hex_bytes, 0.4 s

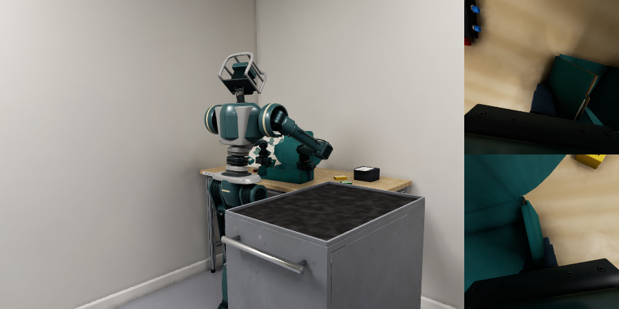R 476 511 2349, 23 94 26, 75 0 -66, 9. L 205 521 2573, -1 100 1, 75 1 -66, 0. Base. Camera 533, 0 14 99, 100 3 0

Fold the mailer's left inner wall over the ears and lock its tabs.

800800800800800800FFF7FE81376C7BD7F77F1FE6800800800
